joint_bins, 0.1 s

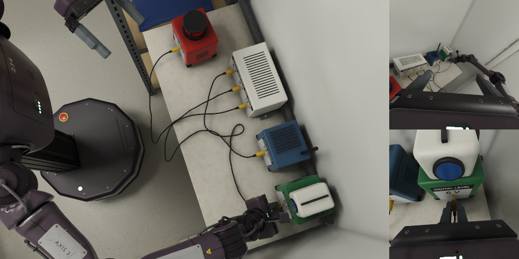R joints 75 64 -83 69 -43 -4 -91, 675 -471 51, 62 3 -79, 4 -100 0, 12. L joints 102 49 -46 130 -67 6 -26, 403 -10 458, 48 -77 -42, -67 -63 39, 110. Torso joints 676. Camera 456 -347 1082, 5 17 -98, 96 -28 0

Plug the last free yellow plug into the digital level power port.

129 124 128 123 128 128 127 0 128 128 128 128 128 128 128 255 128
